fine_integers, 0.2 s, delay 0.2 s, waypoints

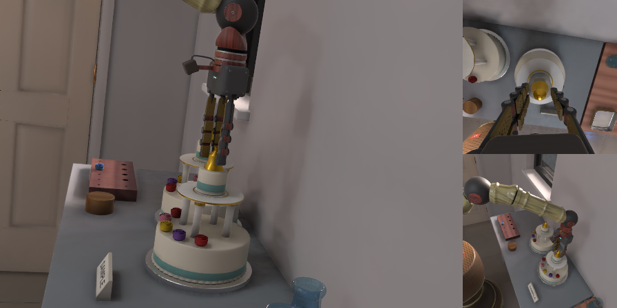R 518 -504 259, 0 0 -100, -19 -98 0, 46. Base. Camera -106 -1398 509, 58 78 -22, 81 -56 15
51808,-50393,25918,31231,-3028,-68,4575,0,0,0

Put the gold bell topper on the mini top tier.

50955,-49981,31123,31217,-3260,-29,8578,-45,-27,-6
